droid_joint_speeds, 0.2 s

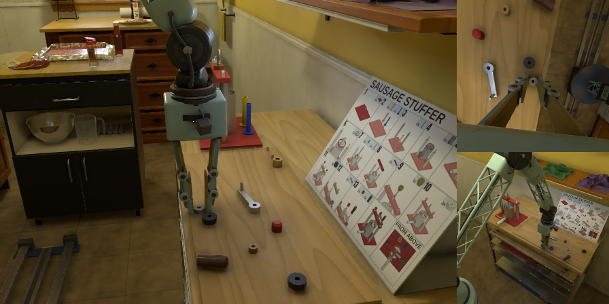R joints 12 40 114 0 26 -103, 717 -151 903, 1 0 -100, -100 0 -1, 26. Torso joints 147. Base. Camera 656 -946 1378, 14 90 -41, 99 -16 -1

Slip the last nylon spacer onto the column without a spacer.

[0.00, 0.01, 0.00, 0.00, 0.00, 0.00, 0.90, 0.000, 0.000, 0.000, 0.00]
